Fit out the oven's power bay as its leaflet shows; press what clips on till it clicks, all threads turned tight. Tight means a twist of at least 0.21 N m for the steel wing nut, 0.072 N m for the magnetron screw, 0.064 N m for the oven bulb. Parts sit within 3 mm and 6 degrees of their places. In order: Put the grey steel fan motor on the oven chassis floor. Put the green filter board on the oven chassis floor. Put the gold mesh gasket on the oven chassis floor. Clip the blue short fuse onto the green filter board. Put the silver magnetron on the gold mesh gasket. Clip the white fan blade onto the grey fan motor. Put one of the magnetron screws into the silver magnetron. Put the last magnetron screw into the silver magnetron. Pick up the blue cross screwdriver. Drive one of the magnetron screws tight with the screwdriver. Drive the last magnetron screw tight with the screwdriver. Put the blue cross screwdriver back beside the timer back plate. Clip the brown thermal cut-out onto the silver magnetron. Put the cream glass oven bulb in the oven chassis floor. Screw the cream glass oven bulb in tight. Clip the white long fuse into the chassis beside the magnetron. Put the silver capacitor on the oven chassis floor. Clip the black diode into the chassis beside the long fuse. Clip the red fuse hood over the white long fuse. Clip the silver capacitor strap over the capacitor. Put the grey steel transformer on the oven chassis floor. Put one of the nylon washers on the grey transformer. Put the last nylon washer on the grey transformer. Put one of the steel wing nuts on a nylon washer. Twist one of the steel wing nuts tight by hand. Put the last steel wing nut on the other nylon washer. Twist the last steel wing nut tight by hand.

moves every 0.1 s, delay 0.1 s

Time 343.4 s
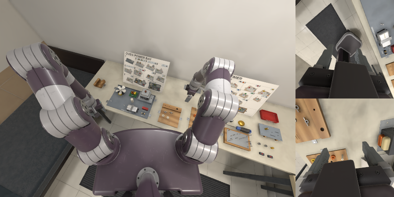C561 R587695364500600500535500594094e573582325 L422680320500600500588500547062e429555306

R500501499 B544462503
B542463503
B537467503
B529474502
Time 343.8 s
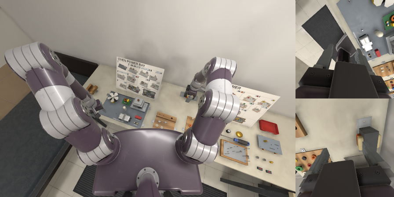C562 R588696359500600499535501594094e575580316 L423680315500600499588501547062e431553296

B519483501
B509492500
hold
hold
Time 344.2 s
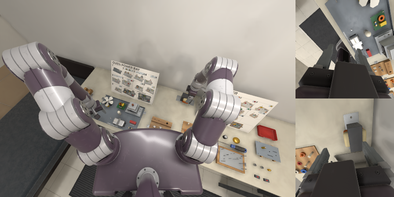C562 R587695358500600500535500594094e572579317 L422679315499600500588501547062e428553297

hold
hold
hold
hold
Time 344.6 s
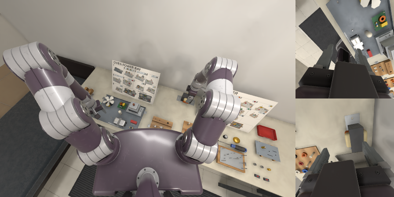C561 R588695359500600500535500594094e575580319 L423679316500600500588500547062e431553299

R500500498
hold
hold
R502505503 L500501497
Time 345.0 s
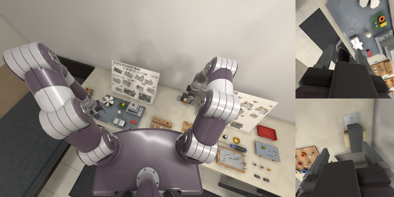C561 R588695359500600500535500594094e574580318 L423679316500600500588500547062e430553299

R506510511 L500501498
R508514515
R509514516
R507512513
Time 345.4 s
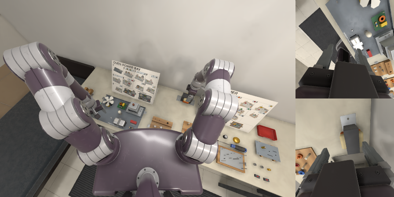C561 R590699364500600499535500594094e576585321 L423679316500600500588500547062e430553299

R505508509
R502504503
hold
R500500498
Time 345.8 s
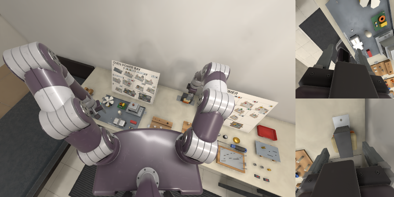C561 R593702369500600499535501594094e577591323 L423679316500600500588500547062e430553298

hold
hold
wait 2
R501500498
hold
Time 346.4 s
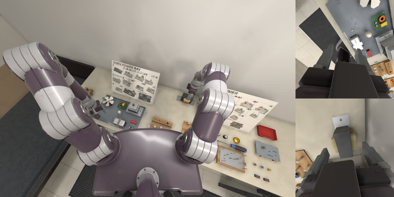C561 R593702369500600500535500594094e577591323 L423679316500600500588500547062e430553299

hold
hold
R500507497
R500514495
R500519495
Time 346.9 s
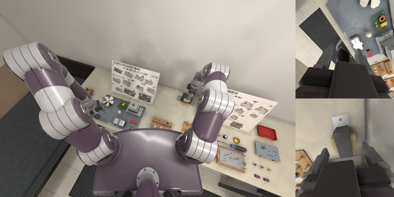C561 R593704369500600500535500594094e577592323 L423679316500600500588500547062e430553299

R500520497
R500518498
R500515498
R499511497
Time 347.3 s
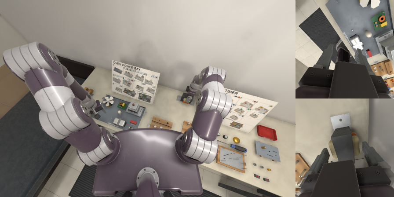C561 R593713368500600500535500594094e578600325 L423679316500600500588500547062e430553299

R499508497
hold
R500501498
R500500498501500500460
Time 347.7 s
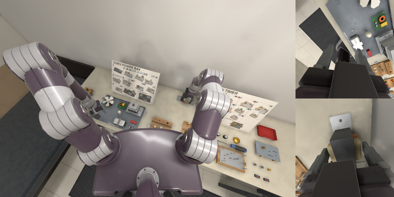C561 R593715368500600500535500594094e578602325 L423679316500600500588500547062e430553299

R500500498501500500460
R499500498500500500460
R499500498500500500490
R499500498500500500490
R499500498500500500490
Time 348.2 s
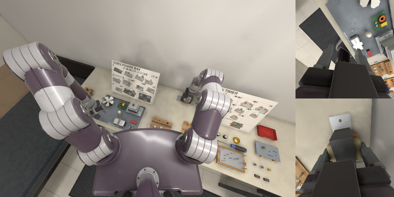C561 R593715368500600500535500594082e578602325 L423679316500600500588500547062e430553299

hold
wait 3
R500498498
R499496498
R497496498500504500500
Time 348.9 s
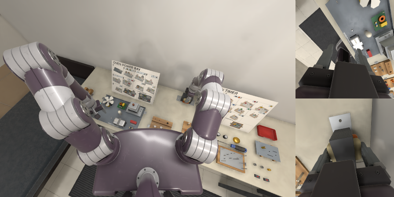C561 R593715368500600500535500594082e578602325 L423679316500600500588500547062e430553299

R495496498500509500500
R490496497500518500500
R485496496500524500500
R482496496501527500500
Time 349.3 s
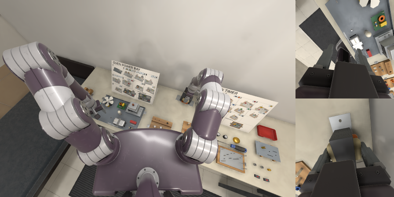C561 R591715367500600500551500586082e576601325 L422679315499600500588501547062e430553298

R482496496501527500500
R482496497500526500500
R482496497500526501500
R482496498501527501500
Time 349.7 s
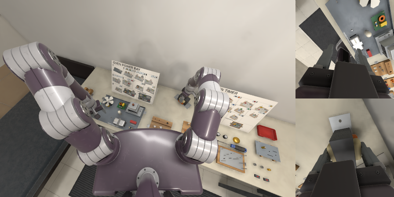C561 R584715366500600500579500561082e573599326 L423679316499600500588501547062e430553299

R483496497500527501500
R483496497500526500500
R482496496500526500500
R483496497500527501500
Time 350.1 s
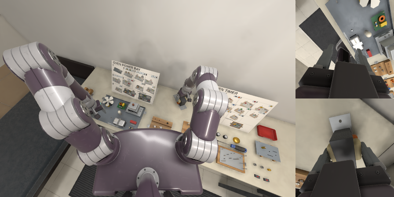C561 R578715365500600500596500527082e569598326 L423679316499600500588501547062e430553298

R483496496500526500500
R484496497500526500500
R484496496501527501500
R484496496500526501500
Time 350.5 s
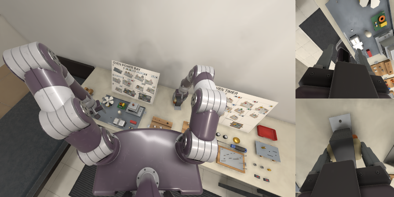C561 R572715364500600501599500489082e565597326 L423679316499600500588501547062e430553298

R483496495499526501500
R483496495499526501500
R483496495500526501500
R483497494500526501500
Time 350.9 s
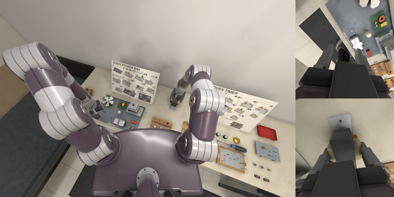C561 R566715363501600500588499453082e561596326 L423679315499600500588501547062e430553298

R484497495500527501500
R483497494500526501500
R483497494500526501500
R483497494500527501500
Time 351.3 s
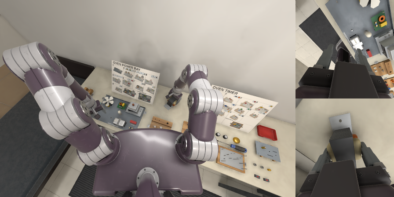C561 R560715362501600500565499424082e557595326 L423679315499600500588501547062e430553298

R484497494500526501500
R487497495500520502500
R491497497500514501500
R494498497
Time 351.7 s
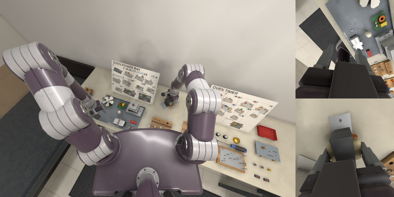C561 R555715361501600500538500408082e553595326 L423679315500600500588501547062e430553298

R497499498
R498500498
hold
hold
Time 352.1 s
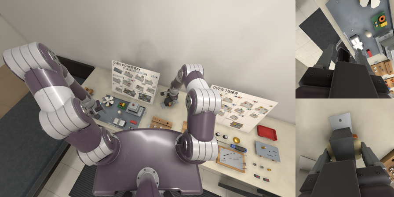C561 R554715361500600500535500406082e553595327 L423679316500600500588500547062e430553299

R500500498500500500500
hold
hold
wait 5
R500500498500500500512
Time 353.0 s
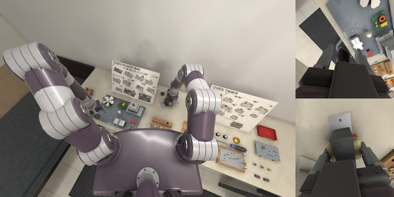C561 R555715361500600500535500406082e553595327 L423679316500600500588500547062e430553299

hold
hold
hold
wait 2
R501498498
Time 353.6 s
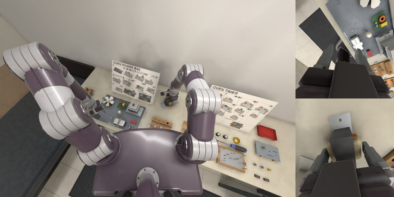C561 R555715361500600500535500406094e553595327 L423679316500600500588500547062e431553299

R500489498501501500500
R499480498
R499476499500500501500
R501476499499497501500
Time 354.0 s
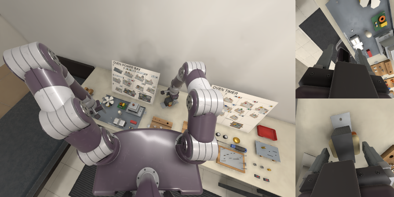C561 R554709361500600501534500406094e553591325 L423679316500600500588500547062e431553299

R506480500499488501500
R510486502500479502500 L503500499500501500500
R508493501500473503500 L512495502501505499500
R505498500500470503470 L523492506501509498500
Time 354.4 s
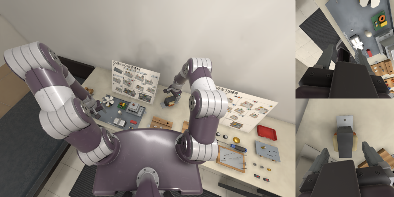C561 R557702362498600500554501416094e556584323 L424679316500600500589500546062e431553299

R504500499500469503500 L536496509501514497500
R504500499500468503500 L546502512501519496500
R503500499501468504500 L552506514503522496500
R503500499501468504500 L554508516504523495500
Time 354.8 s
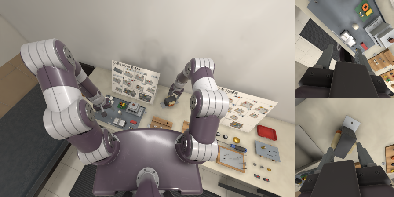C561 R558701363493600498589505455064e559584323 L442678322503600501598497520062e445552301

R504500499502468504500 L555509516504523495500
R504500500503469504500 L555509515504523495500
R503500499503469504500 L555509516504522495500
R504500500503469504500 L554508517504522495500
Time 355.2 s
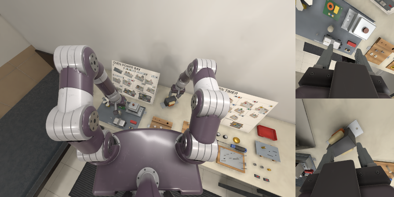C561 R560701363489599496599511495064e560585324 L462682329508600503599492490062e455556302

R504500500503469504500 L554509516505522495500
R504500500504469504500 L554509516505522495500
R504500499504469504500 L554508515505522496500
R505500499504469505500 L553508516506522496500
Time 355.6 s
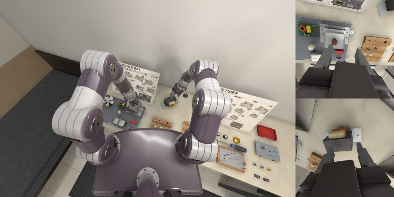C561 R562701364484599494587517547064e564587323 L488686337515599505588489454062e471563305

R504500500505468505500 L553509516506522496500
R504499500506468505500 L553509516506522496500
R504500499506469505500 L553508516507521496500
R504500500506470505500 L553509516508522497500
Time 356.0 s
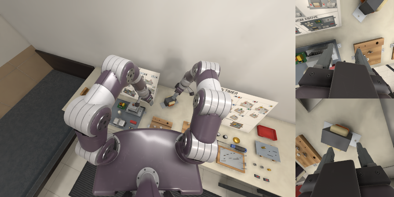C561 R564701364480598493559518579064e566589323 L508689344520598507571490430062e480569307

R504500499506470505500 L552510516508524497500
R504499500507469505500 L550512516508524497500
R504500500507469505500 L544516513507518497500
R503500499507470505500 L536520510505512498500
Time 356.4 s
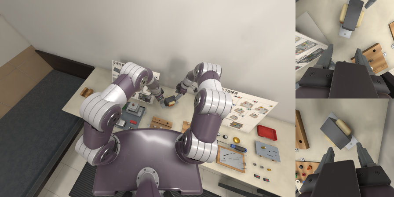C561 R566701365476597492516513598064e568591323 L530694352526596509544497410062e491579309

R503499499507472505500 L524520507504508498500
R503499499507475505500 L513517503503505498500
R502499499505480504500 L505509500
R500500498504486503500
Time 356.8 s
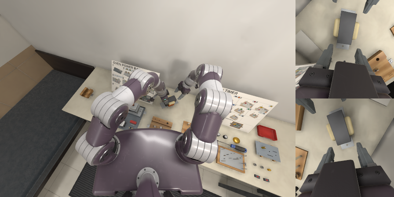C561 R568701366472595490475503597064e570593323 L539702355529595510534500406062e497590311

R499500498502493502500
hold
hold
L499501498
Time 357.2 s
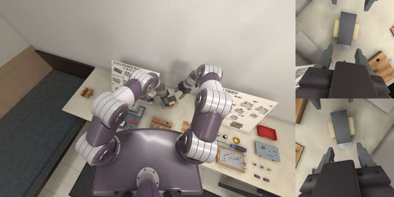C561 R568701366470595489466500594064e571595324 L540702355529595511534500406062e497590311

hold
R499499497
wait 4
R498500498 L499499498
R497499498
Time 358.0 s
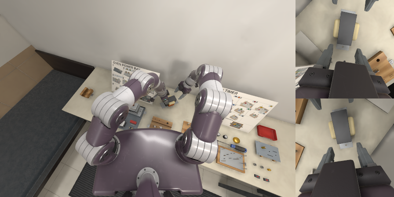C561 R568701366471595489466500594064e571594324 L540702355529595511534500406062e497591311

hold
hold
R499501497 L499501498
R498507496501499500500 L499508499
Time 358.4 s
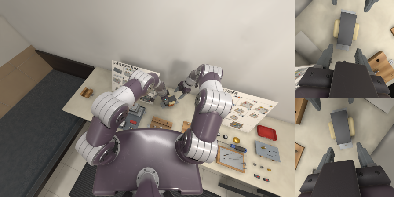C561 R568701366471595489466500594064e571594324 L540702355529595511534500406062e498590311

R497514496 L499515499500499500500
R495518496 L501518500
R493518495 L503519500
R493516496 L503517500
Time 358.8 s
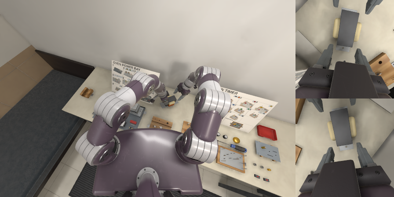C561 R567706365471595489465500594064e571598324 L540707356529595511535500406062e498595312

R494513496 L503514499
R495510495 L502510498
R497507496 L501508498
L500504498
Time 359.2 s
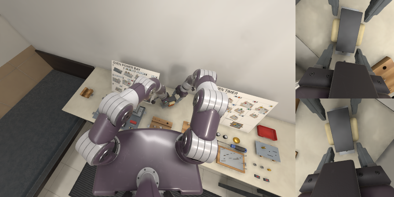C561 R565712364471595489465500594064e570603325 L542714356529595511535500406062e500602313

hold
hold
hold
R498500498500500500460 L499500498500500500460
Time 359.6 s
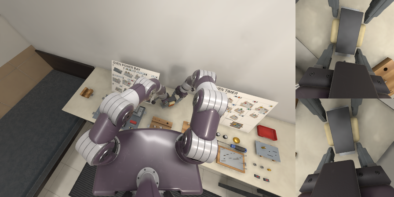C561 R565713364471595490465500594064e570603325 L542715357529595511535500406062e500603313

R498500498500500500460 L499500498500500500460
R499500497500500500460 L499500497500500499460
R499500497500500500490 L499500497500500499490
R499499497500500500490 L498500497500500500490
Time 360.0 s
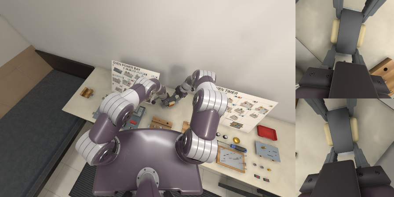C561 R565713364471595489466500594046e570604325 L543715357529595511535500406046e500603313

R499499497501500500490 L498500497500500500490
hold
hold
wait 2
R498496497 L498496497
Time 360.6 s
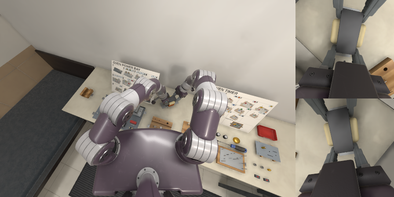C561 R565713364471595489466500594046e570603325 L543715356529595510535500406046e500603313

R498492497 L498492497
R499484498 L499485498
R499476498 L499476498
R499469498 L498470497
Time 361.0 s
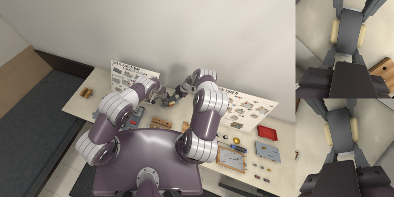C562 R564711363471595489466500594046e569601323 L542712355528595511535500406046e499601311

R498462497 L498467497
R495460497 L494465497
R490461496500500501500 L488461496500501499500
R482466492500502502500 L480466494500503499500
